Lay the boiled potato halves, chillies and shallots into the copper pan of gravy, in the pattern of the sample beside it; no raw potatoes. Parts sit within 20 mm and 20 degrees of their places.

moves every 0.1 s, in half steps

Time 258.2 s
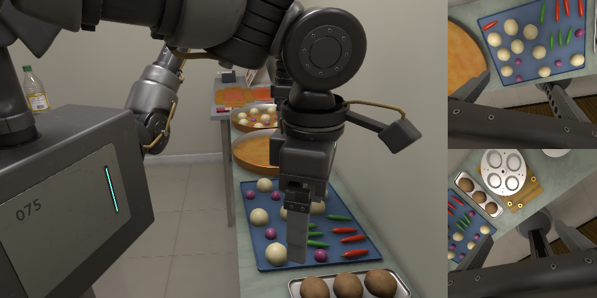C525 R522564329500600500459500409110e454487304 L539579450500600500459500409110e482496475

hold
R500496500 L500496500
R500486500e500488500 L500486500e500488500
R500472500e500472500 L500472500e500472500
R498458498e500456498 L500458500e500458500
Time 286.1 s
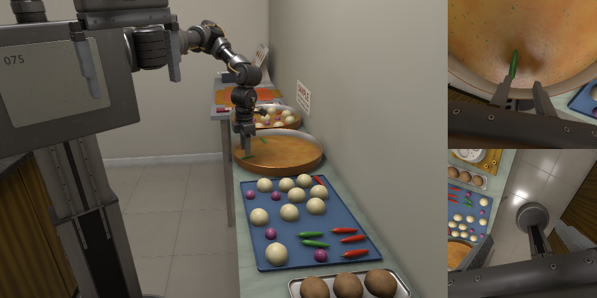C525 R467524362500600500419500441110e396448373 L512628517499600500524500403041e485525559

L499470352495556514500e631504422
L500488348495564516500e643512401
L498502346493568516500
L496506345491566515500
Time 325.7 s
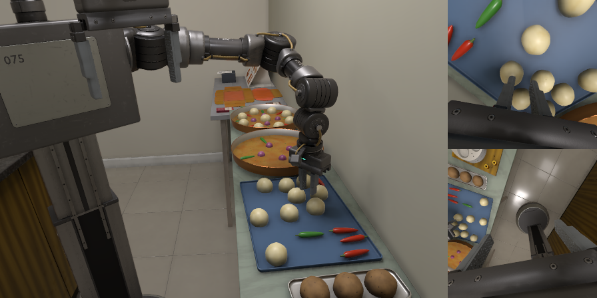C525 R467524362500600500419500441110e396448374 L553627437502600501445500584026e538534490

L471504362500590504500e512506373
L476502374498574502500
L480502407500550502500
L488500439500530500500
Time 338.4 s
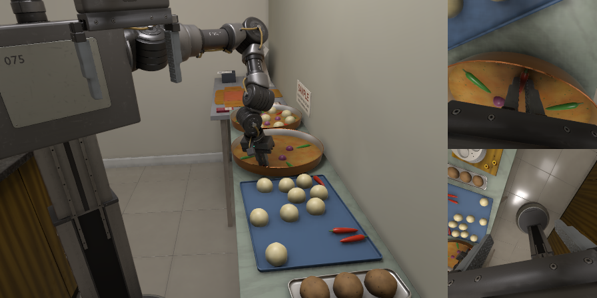C525 R467524361500600500419500441110e396448374 L529638505526594521414512550012e520525532

hold
L500504500
hold
hold
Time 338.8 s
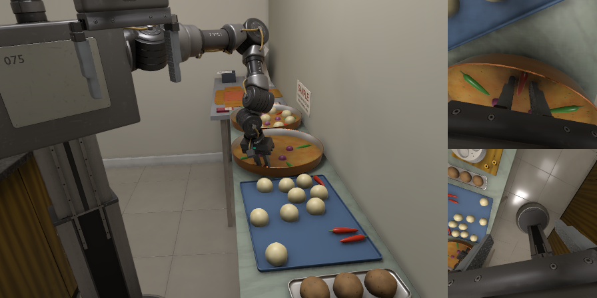C525 R467524362500600500419500441110e396448374 L529640505526594521414512550025e521525531

hold
hold
hold
hold
hold
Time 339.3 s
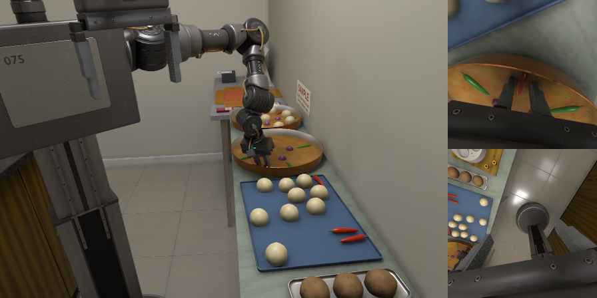C525 R467524362500600500419500441110e396448374 L529640505526594521414512550025e521525531

L500486500
L500468498
L505444484498498500500
L514430465498494500500
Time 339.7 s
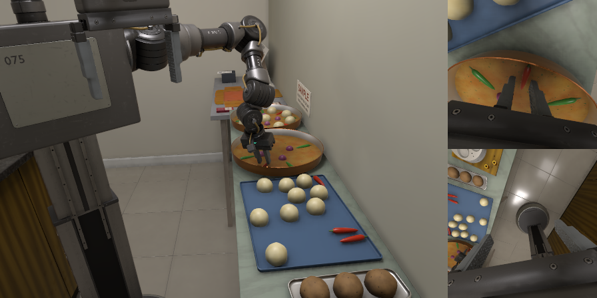C525 R467524362500600500419500441110e396448374 L530633504525594521414512549025e519523534

L530430432492476497500
L547444399484456497500
L558464373478434497500
L563482364474422496500
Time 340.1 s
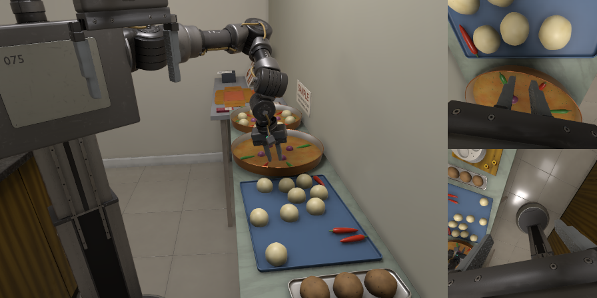C525 R467524362500600500419500441110e396448374 L538623485521596518403518519025e524525527

L561498364474410496500e561518396
L559504365472404498500
L557506367474400498500
L555510367474398500500
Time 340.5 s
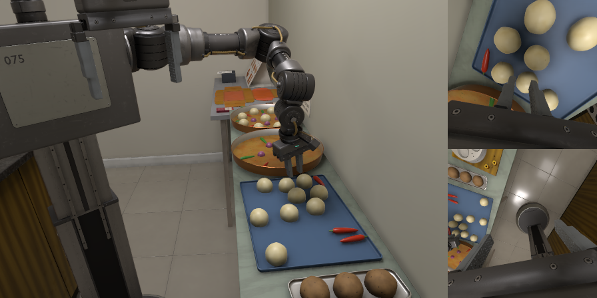C525 R467524362500600500419500441110e396448374 L550624459513599511412517455025e534528507

L557512367478398503500
L559512367480398505500
L561510366482402505500
L559510365486410505500e512518373
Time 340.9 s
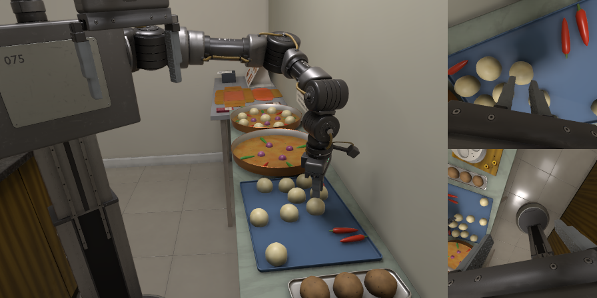C525 R467524362500600500419500441110e396448374 L561626434504600504459506409025e539532485

L554508375490426505500
L549504389492440503500
L537502418494460502500
L525502450496476502500
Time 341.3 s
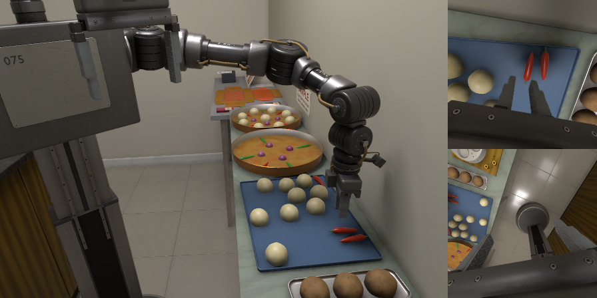C525 R467524361500600500419500441110e396448374 L569627414500600500493500400025e539536463

L513500477498490500500
hold
hold
hold
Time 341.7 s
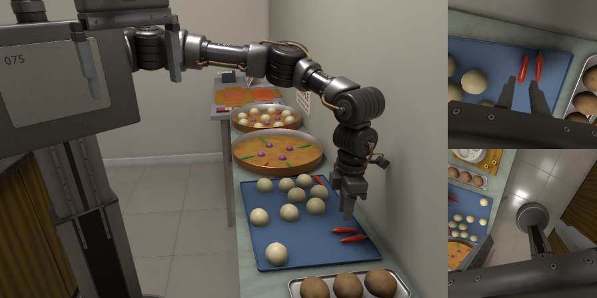C525 R467524362500600500419500441110e396448374 L570627412500600500496500400025e538536459

hold
L498512500
L498526500500498500500
L498544500
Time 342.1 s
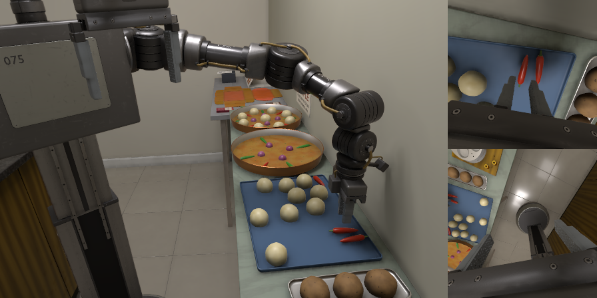C525 R467524362500600500419500441110e396448374 L570630412500600500497500400025e538537458

L498552500
L498550500
L498540500500500500497
L500526500
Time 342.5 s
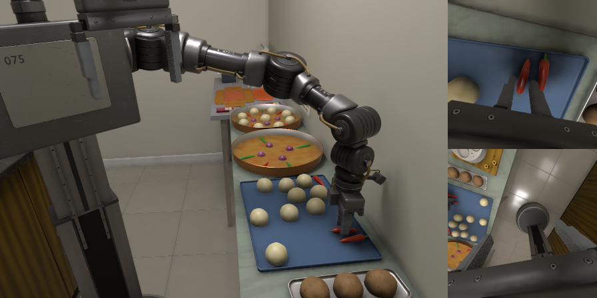C525 R467524362500600500419500441110e396448374 L570639412500600500497500400024e537543456

L500516500500500500496
hold
L498502500500500500497
hold
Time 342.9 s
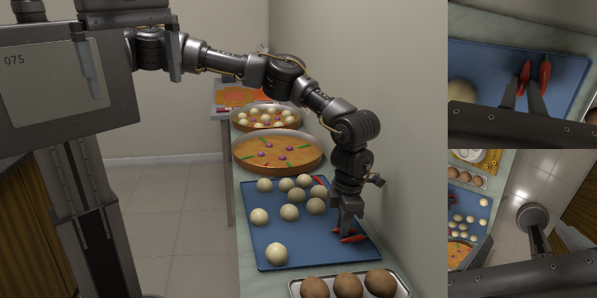C525 R467524362500600500419500441110e396448374 L570641412500600500497500400018e536544455

L500500500500500500497
hold
L500500500500500500497
hold
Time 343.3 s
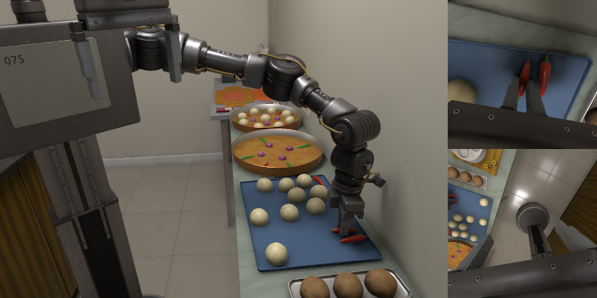C525 R467524362500600500419500441110e396448374 L570641412500600500497500400014e536544455

hold
L500484502
L498468504
L490440523
L479424549e521452583
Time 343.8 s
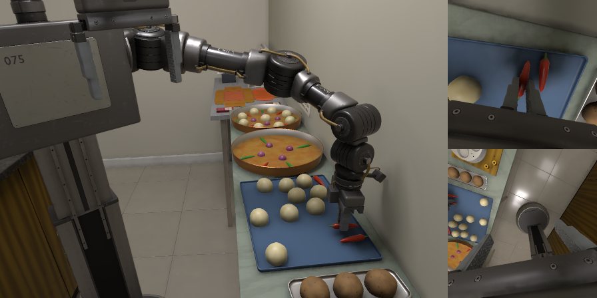C525 R467524361500600500419500441110e396448374 L569635413500600500497500400014e538541459

L466426586500504500500e518448619
L455442611500508500500e509456637
L448466631502510500500
L445482637500512500500
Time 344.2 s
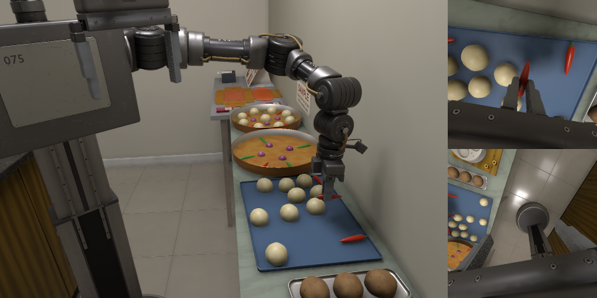C525 R467524362500600500419500441110e396448373 L562624432501600500493500400014e539533483

L443494637500514502500
L443498639500516502500
L443500637502516502500
L443500639500516500500
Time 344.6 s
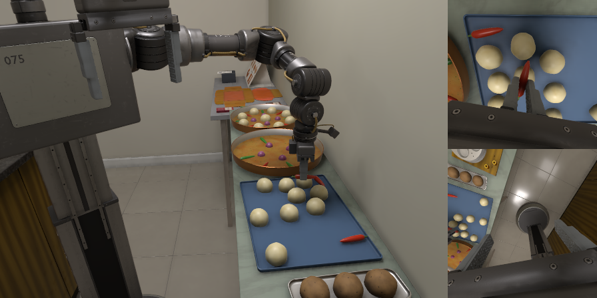C525 R467524362500600500419500441110e396448373 L553623455501600500485500401014e533529510

L443500637500516500500
L443500639500518500500
L445500637500518502500e427458606
L445498637500518502500e420458599
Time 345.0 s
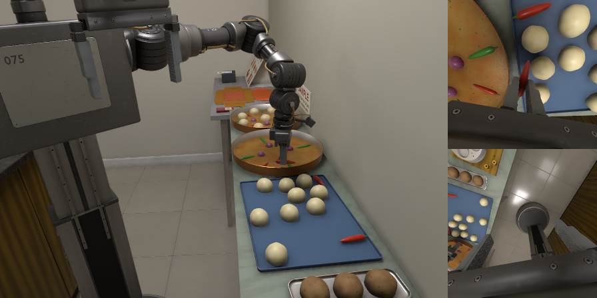C525 R467524362500600500419500441110e396448373 L541623485501600500472500404014e520522532

L443498635500516500500e412460593
L443500637500516500500
L443500637500516500500
L445500637500516500500
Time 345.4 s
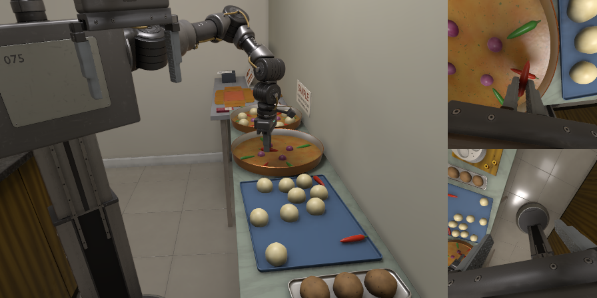C525 R467524362500600500419500441110e396448373 L531623510500600500462500408014e504513548

L445502637502514500500e408464556
L445510635502512500500
L448526629500510500500
L452542619500510500500
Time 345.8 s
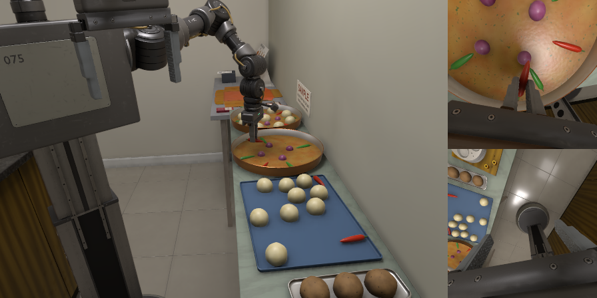C525 R467524362500600500419500441110e396448373 L520625536501600500454500411014e488508557

L462556594
L474562562e483538513
L488556533e498542506
L495544512
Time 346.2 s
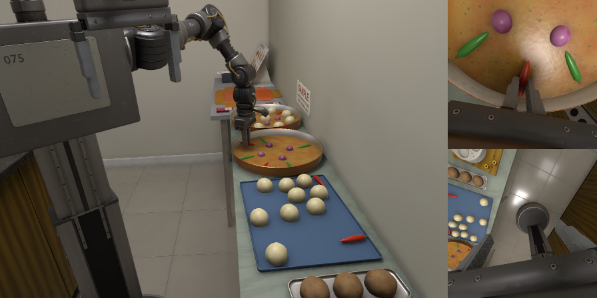C525 R467524362500600500419500441110e396448373 L515635549501600500452500412014e483513560

L500526502
L500516500500500500512
hold
L498504498
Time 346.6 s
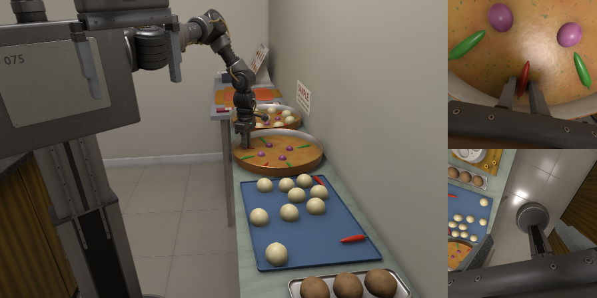C525 R467524362500600500419500441110e396448374 L515640550500600500452500412024e485517560

hold
hold
hold
L500484500
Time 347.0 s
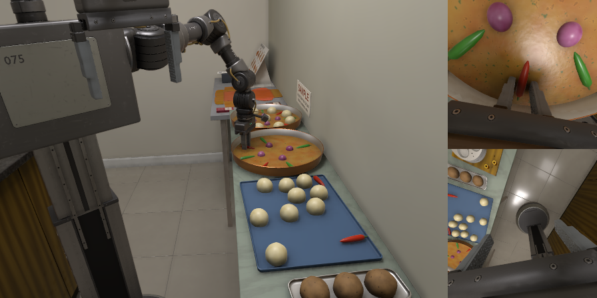C525 R467524362500600500419500441110e396448374 L515641550500600500452500412026e485517560

L500468498
L505444484
L512432463500504498500
L529432428502518496500
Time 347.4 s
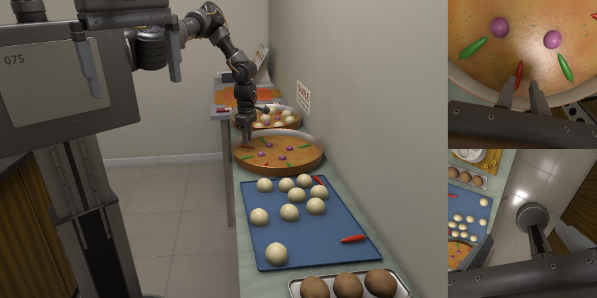C525 R467524362500600500419500441110e396448374 L516630546501600500450501413026e483510560

L543444395502534494500
L552464371503546492500e558494470
L557480365505554490500e570514464
L557492363507562488500e583528453
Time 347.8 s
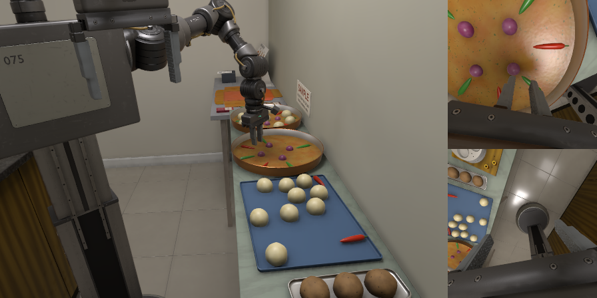C525 R467524361500600500419500441110e396448374 L526624523507600502427506432026e493507554

L557498363509566489500e590536446
L555500363511572489500
L557500361511574487500
L557502363515576487500
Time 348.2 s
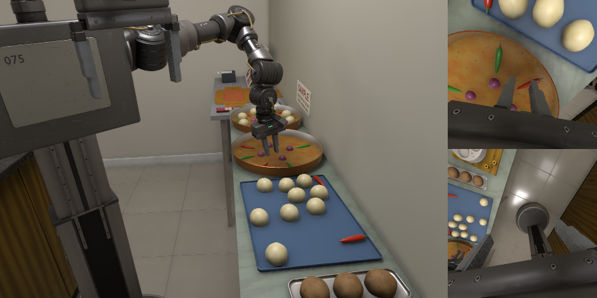C525 R467524362500600500419500441110e396448374 L537624497516599503405516474026e510515543

L557502363517578487500
L559500363521580487500
L557500363521580487500
L557500363523580487500
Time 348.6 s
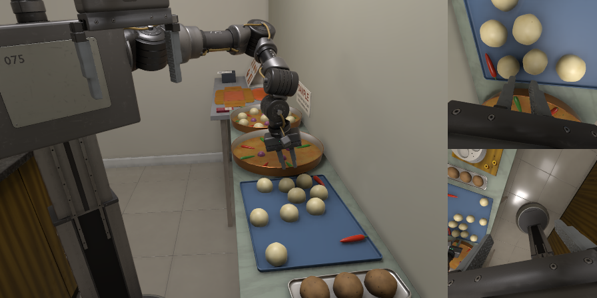C525 R467524362500600500419500441110e396448374 L547624474525597505405523521026e526526524

L555502363525578488500e561546368
L555502363529576488500
L557502363529574488500
L557504363529570488500
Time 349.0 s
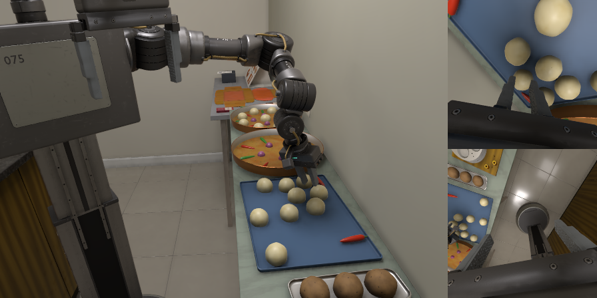C525 R467524362500600500419500441110e396448374 L557624448534594506430521568026e536534498

L555506365529564490500
L555506363527558492500e514506351
L555504367527552492500e505496354
L552502375523544491500e496496368
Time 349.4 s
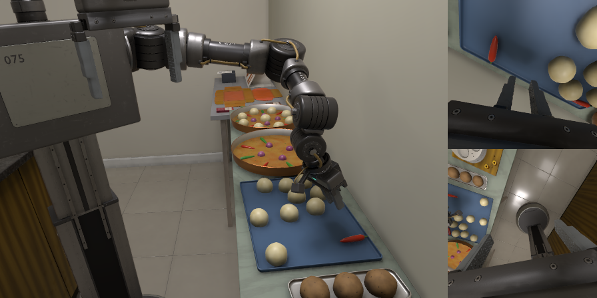C525 R467524362500600500419500441110e396448373 L569626419543590508467507594026e539536471

L543502391518536495500
L533502418512524497500
L523502449506514498500
L512502477502506498500
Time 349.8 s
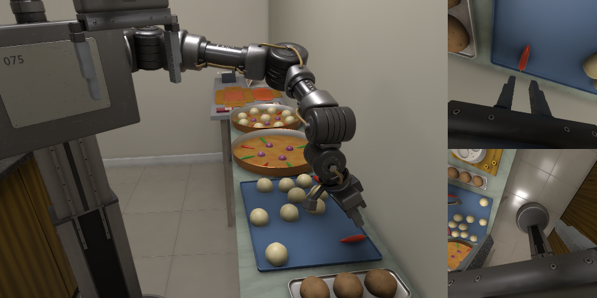C525 R467524361500600500419500441110e396448374 L575626405546588508482500598026e537537453

hold
hold
hold
hold
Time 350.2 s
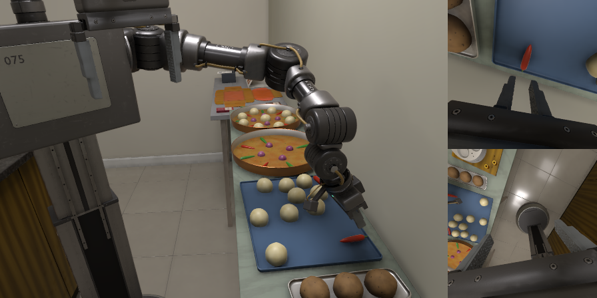C525 R467524362500600500419500441110e396448374 L575626404546588508483500598026e537537452

L500512502500498500500
L502526502500496500500
L502546502
L502556500
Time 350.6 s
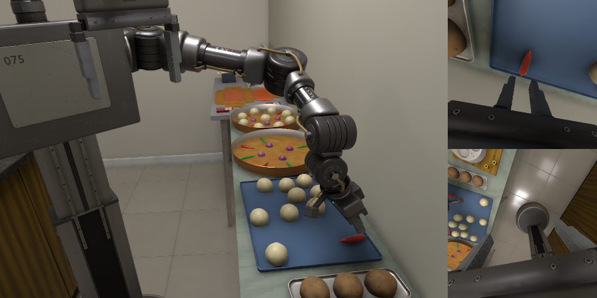C525 R467524362500600500419500441110e396448374 L576632404546588509481500598026e536540451

L500554500500498500500
L498542500500498500497
L498526500
L498518500
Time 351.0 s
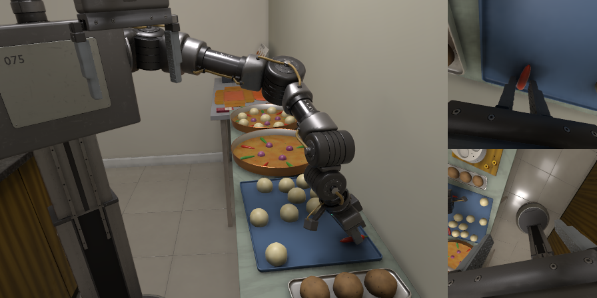C525 R467524361500600500419500441110e396448374 L576639404546588510480500598023e534545449

L500508500500502500497
hold
L500498500500500500497
hold
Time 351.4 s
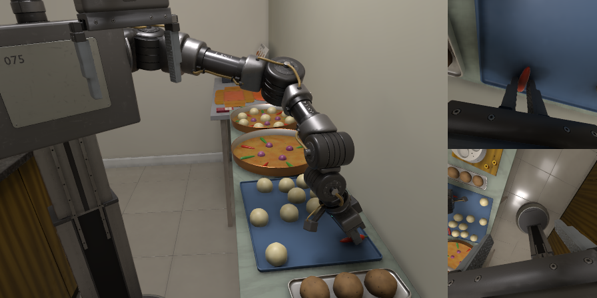C525 R467524362500600500419500441110e396448374 L576640404546588509480500598017e534546449

L500498500498500500497
hold
L500500500500500500500
hold
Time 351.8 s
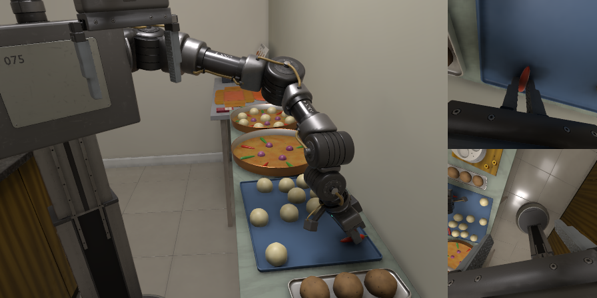C525 R467524362500600500419500441110e396448374 L576640404546588509480501598014e534545449

L498500500500500500497
L498500500500500500509
L500496500500500500497
L500484500500500500496
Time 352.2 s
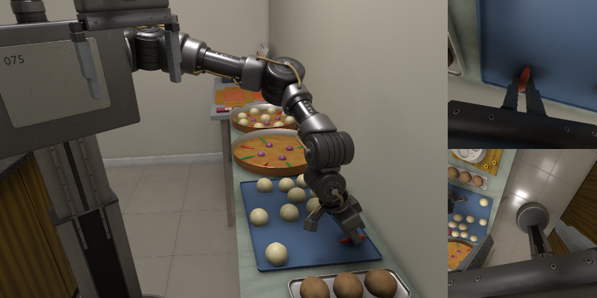C525 R467524362500600500419500441110e396448374 L576640404546588509480500598014e534545449

L500466506500500500509
L496440530
L494422562500496500497
L492424602500490500500e526448600
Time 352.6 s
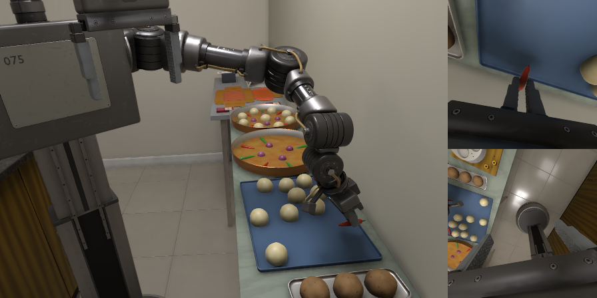C525 R467524361500600500419500441110e396448374 L575628411546588509479501598013e537540456

L488444631500486500500e519458615
L486468653500480500509e510468625
L484486655502478502500
L486496659502474502500
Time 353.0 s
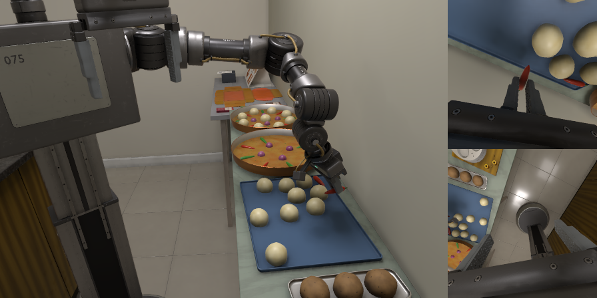C525 R467524362500600500419500441110e396448373 L572622439544588515467500594013e540533479

L484500657502472500500
L484500659500470500500
L482500659500470500500
L484500659500470500500
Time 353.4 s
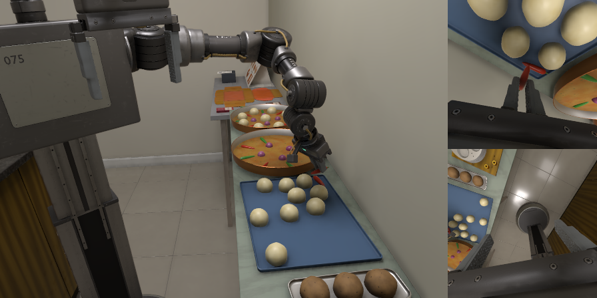C525 R467524362500600500419500441110e396448373 L570623469541588523450501586013e536531502

L484500657500468500500
L484500653500468500500
L482500655502468502500
L482498655502470502500
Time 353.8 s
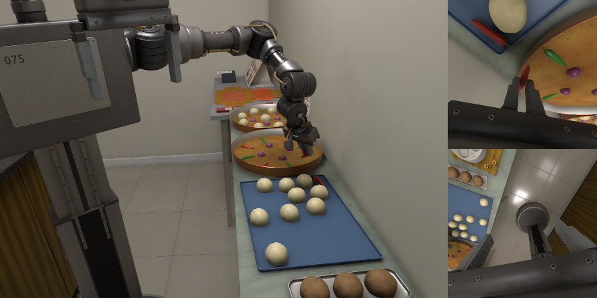C525 R467524362500600500419500441110e396448373 L567623499535588532433500574013e527526521

L484498655500470500500
L484498655500472500500e441472582
L484500657500472500500e437476572
L482502653500474500500e440480564
